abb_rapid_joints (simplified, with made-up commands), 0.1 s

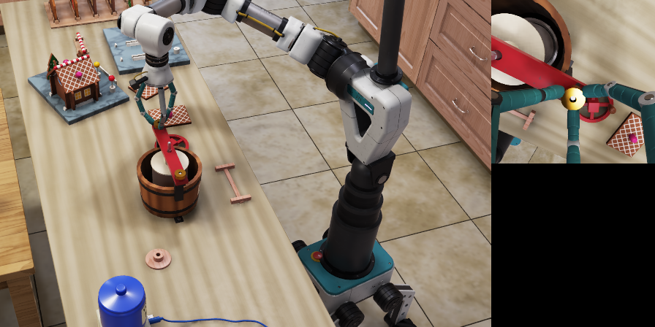R joints 127 48 -106 81 -72 99 -47, 589 -257 198, 0 0 -100, -20 -98 0, 23, tips 0 -18 198, 15 9 199, -15 9 199. Torso joints 247. Base. Camera 1202 1118 1435, -41 -61 -68, -86 50 6
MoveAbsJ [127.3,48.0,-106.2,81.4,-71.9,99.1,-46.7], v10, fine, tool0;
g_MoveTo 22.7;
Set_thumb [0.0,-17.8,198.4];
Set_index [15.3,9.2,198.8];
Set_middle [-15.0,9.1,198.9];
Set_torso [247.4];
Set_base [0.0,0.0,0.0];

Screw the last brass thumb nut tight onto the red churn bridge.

MoveAbsJ [128.6,47.8,-108.1,81.2,-70.9,98.3,-13.1], v80, fine, tool0;
g_MoveTo 8.1;
Set_thumb [0.0,-2.9,193.4];
Set_index [-3.7,-2.9,191.1];
Set_middle [5.2,-2.2,191.3];
